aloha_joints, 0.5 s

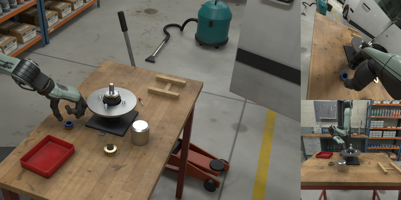R joints 48 5 99 35 -91 -67, 464 -238 61, 0 0 -100, 91 41 0, 44, tips 19 24 148, 31 88 150, 9 88 150, -13 48 80. Torso joints 729. Base. Camera 681 -1312 898, 7 81 -58, 100 -6 4
[0.830, 0.092, 1.732, 0.608, -1.587, -1.167, 0.38, 0.019, 0.024, 0.148, 0.031, 0.088, 0.150, 0.009, 0.088, 0.150, -0.013, 0.048, 0.080, 0.729, 0.000, 0.000, 0.000]

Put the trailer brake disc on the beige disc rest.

[0.795, 0.146, 1.853, 0.607, -1.715, -1.038, 0.38, 0.019, 0.025, 0.148, 0.031, 0.087, 0.150, 0.009, 0.088, 0.150, -0.013, 0.049, 0.079, 0.729, 0.000, 0.000, 0.000]
